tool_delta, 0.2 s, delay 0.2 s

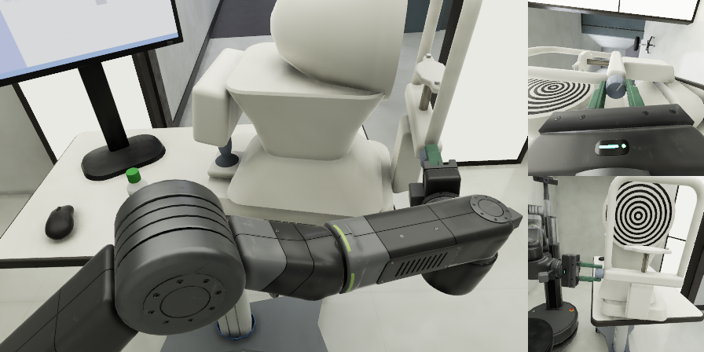R 278 412 535, 21 0 98, 17 98 -4, 35. Camera 627, -4 63 78, 100 6 0

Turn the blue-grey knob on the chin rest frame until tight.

R498500502500500502529
